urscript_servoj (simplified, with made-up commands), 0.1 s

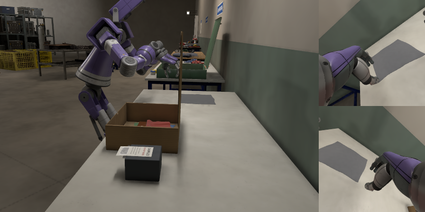R joints 66 42 -53 130 23 -94 63, 475 -115 988, 14 0 -99, 99 -1 14, 47, tips 15 16 124, 21 78 125, 4 78 126, -13 78 122. L joints 47 23 -29 130 9 -101 38, 475 116 987, 14 0 -99, -99 0 -14, 47, tips 15 -16 124, 21 -78 125, 4 -78 125, -13 -78 122. Torso joints 467. Base. Camera 588 -1941 1251, -10 96 -25, 99 11 1
right: servoj([1.1502, 0.7280, -0.9331, 2.2741, 0.3936, -1.6392, 1.1058])
right: rq_move(130)
right: set_thumb([0.015, 0.016, 0.124])
right: set_index([0.021, 0.078, 0.125])
right: set_middle([0.004, 0.078, 0.126])
right: set_ring([-0.013, 0.078, 0.122])
left: servoj([0.8193, 0.4057, -0.5108, 2.2709, 0.1653, -1.7656, 0.6584])
left: rq_move(130)
left: set_thumb([0.015, -0.016, 0.124])
left: set_index([0.021, -0.078, 0.125])
left: set_middle([0.004, -0.078, 0.125])
left: set_ring([-0.013, -0.078, 0.122])
set_torso([0.467])
set_base([0.000, 0.000, 0.0000])

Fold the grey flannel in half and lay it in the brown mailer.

right: set_ring([-0.013, 0.078, 0.121])
left: rq_move(131)
left: set_middle([0.004, -0.077, 0.125])
set_base([0.002, 0.012, 0.0000])
